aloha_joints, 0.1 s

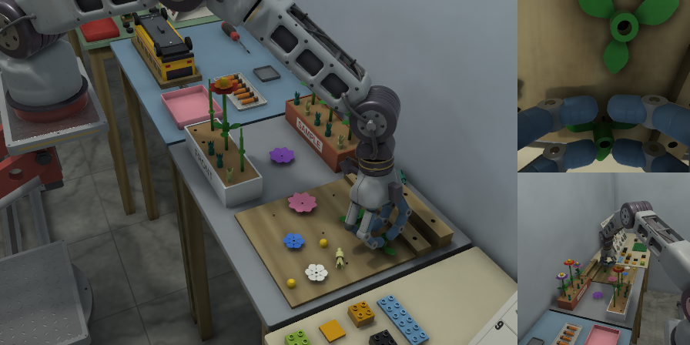R joints 50 64 62 -9 44 -53, 763 -609 30, 4 -22 -98, 99 17 0, 6, tips 18 -11 131, 18 11 130, -18 13 132, -18 -13 132. Torso joints 408. Base. Camera 282 -1105 734, 33 69 -64, 90 -43 0
[0.867, 1.110, 1.078, -0.159, 0.767, -0.929, 0.05, 0.018, -0.011, 0.131, 0.018, 0.011, 0.130, -0.018, 0.013, 0.132, -0.018, -0.013, 0.132, 0.408, 0.000, 0.000, 0.000]

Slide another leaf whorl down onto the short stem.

[0.867, 1.098, 1.078, -0.157, 0.780, -0.933, 0.05, 0.018, -0.012, 0.131, 0.018, 0.011, 0.130, -0.018, 0.010, 0.131, -0.018, -0.010, 0.130, 0.408, 0.000, 0.000, 0.000]
